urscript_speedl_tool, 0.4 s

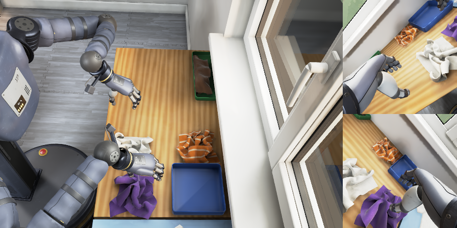R -41 972 467, 0 100 0, 97 0 24, 70, tips 15 4 125, 21 89 126, 4 89 125, -12 90 121, -27 91 108. L -132 958 746, -1 100 0, -99 -1 11, 65, tips 15 -7 125, 21 -87 125, 4 -87 125, -13 -88 122, -27 -90 109. Base. Camera 1846, 4 80 59, 100 -5 0

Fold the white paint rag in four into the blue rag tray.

speedl(in_tool([-0.002, -0.001, 0.000, 0.00, 0.00, 0.00]), a=5) # right
rq_move(69) # right
set_thumb([0.000, 0.000, 0.000]) # right
set_index([0.000, 0.000, 0.000]) # right
set_middle([0.000, 0.000, 0.000]) # right
set_ring([0.000, 0.000, 0.000]) # right
set_little([0.000, 0.000, 0.000]) # right
speedl(in_tool([0.002, 0.000, 0.001, 0.00, 0.00, 0.00]), a=5) # left
rq_move(82) # left
set_thumb([0.000, 0.000, 0.000]) # left
set_index([0.000, 0.000, 0.000]) # left
set_middle([0.000, 0.000, 0.000]) # left
set_ring([0.000, 0.000, 0.000]) # left
set_little([0.000, 0.000, 0.000]) # left
set_base([0.000, 0.000, 0.209])
